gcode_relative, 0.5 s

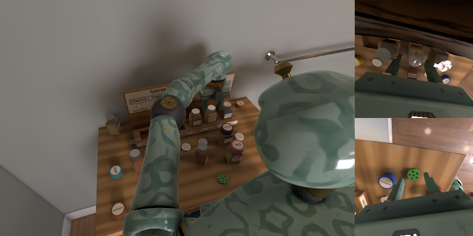R 384 -297 38, 0 0 -100, -94 -34 0, 51. L 579 -85 103, 1 0 -100, -2 -100 0, 58. Base. Camera 60 209 609, 70 -19 -69, -28 -96 -2

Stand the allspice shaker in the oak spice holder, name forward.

T2 G91 G1 X-82.8 Y51.7 Z18.8 A0.3 B0.0 C-16.9 S58.4
